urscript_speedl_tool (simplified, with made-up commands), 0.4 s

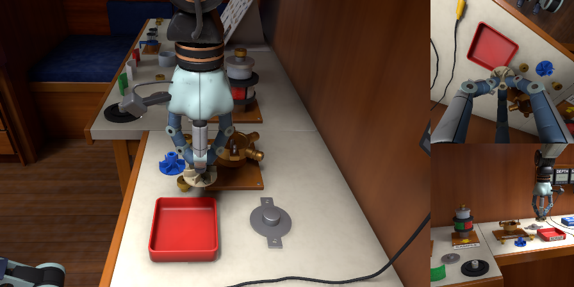R -16 294 389, 0 100 0, -4 0 100, 10, tips 0 -12 147, 12 7 146, -11 7 146. Camera 410, 1 56 83, 100 -2 0

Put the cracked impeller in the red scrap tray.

speedl(in_tool([0.043, -0.093, 0.082, 0.00, 0.00, 0.00]), a=5)
rq_move(255)
set_thumb([0.000, 0.000, 0.000])
set_index([0.000, 0.000, 0.000])
set_middle([0.000, 0.000, 0.000])
